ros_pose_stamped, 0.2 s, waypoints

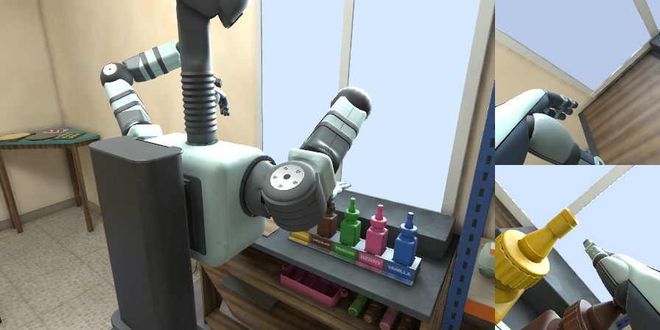R 517 -85 128, 47 0 -88, 88 0 47, 25, tips 47 87 62, 22 121 82, 4 129 86, -15 122 82. L 440 332 394, 0 0 -100, -99 -17 0, 81, tips 13 10 103, 18 -89 104, 3 -89 105, -11 -90 102. Base. Camera -387 -489 593, 73 61 -32, 64 -77 -2
right_pose: {position: {x: 0.5173, y: -0.0845, z: 0.1280}, orientation: {x: 0.688, y: 0.685, z: 0.172, w: 0.168}}
right_gripper: {position: 0.0250}
right_thumb: {thumb_x: 0.0468, thumb_y: 0.0872, thumb_z: 0.0625}
right_index: {index_x: 0.0225, index_y: 0.1206, index_z: 0.0817}
right_middle: {middle_x: 0.0036, middle_y: 0.1290, middle_z: 0.0858}
right_ring: {ring_x: -0.0152, ring_y: 0.1221, ring_z: 0.0818}
left_pose: {position: {x: 0.4399, y: 0.3320, z: 0.3944}, orientation: {x: -0.765, y: 0.645, z: 0.001, w: 0.001}}
left_gripper: {position: 0.0806}
left_thumb: {thumb_x: 0.0126, thumb_y: 0.0103, thumb_z: 0.1033}
left_index: {index_x: 0.0177, index_y: -0.0890, index_z: 0.1043}
left_middle: {middle_x: 0.0034, middle_y: -0.0895, middle_z: 0.1053}
left_ring: {ring_x: -0.0106, ring_y: -0.0901, ring_z: 0.1021}
base: {forward: 0.0000, left: 0.0000, turn_left: 0.000}

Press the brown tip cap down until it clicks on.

right_pose: {position: {x: 0.5157, y: -0.0854, z: 0.1157}, orientation: {x: 0.688, y: 0.686, z: 0.169, w: 0.165}}
right_gripper: {position: 0.0249}
right_thumb: {thumb_x: 0.0467, thumb_y: 0.0872, thumb_z: 0.0625}
right_middle: {middle_x: 0.0037, middle_y: 0.1284, middle_z: 0.0863}
right_ring: {ring_x: -0.0154, ring_y: 0.1234, ring_z: 0.0807}
left_pose: {position: {x: 0.4401, y: 0.3320, z: 0.3940}, orientation: {x: -0.765, y: 0.644, z: 0.001, w: 0.001}}
base: {forward: 0.0000, left: 0.0001, turn_left: 0.000}
